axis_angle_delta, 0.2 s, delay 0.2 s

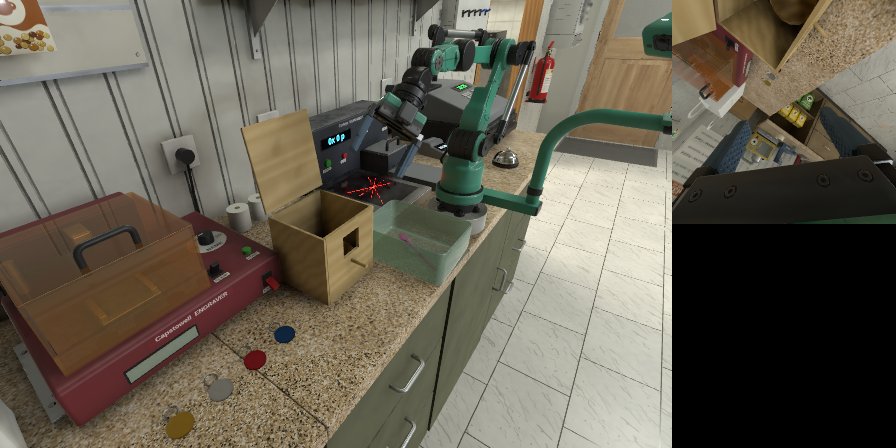R 331 -24 271, 71 -5 -71, -52 64 -56, 76. Camera 777 263 469, -65 -56 -52, -63 78 -4

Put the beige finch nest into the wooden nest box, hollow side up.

done
